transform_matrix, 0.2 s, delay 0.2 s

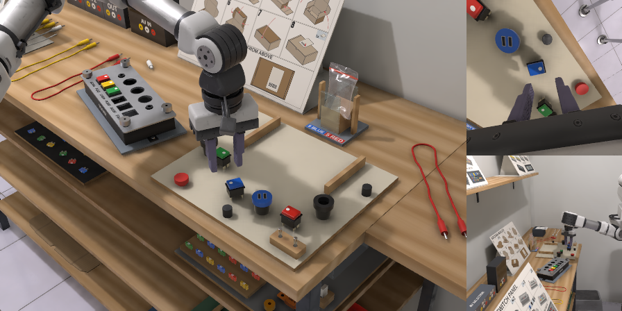R 588 -225 78, -1 1 -100, -87 49 1, 37. Base. Camera -36 -823 736, 59 54 -60, 66 -75 -4
matrix: -0.494 -0.869 -0.007 0.588 -0.869 0.494 0.013 -0.225 -0.008 0.012 -1.000 0.078; gripper: 0.037
base: 0.000 0.000 0.000

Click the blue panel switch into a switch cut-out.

matrix: -0.502 -0.865 0.000 0.585 -0.865 0.502 0.009 -0.250 -0.008 0.004 -1.000 0.068
